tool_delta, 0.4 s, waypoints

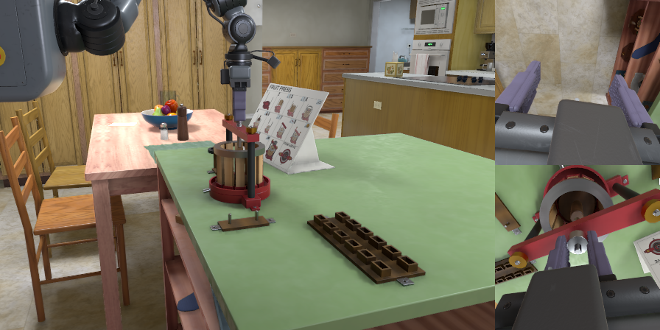R -22 168 1089, 0 100 0, -10 0 100, 27. L -701 82 1336, 0 100 0, 99 0 16, 94. Base. Camera 380, 0 27 96, 100 0 0

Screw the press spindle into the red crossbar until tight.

R501500501501500604493 L500500500 B500500500
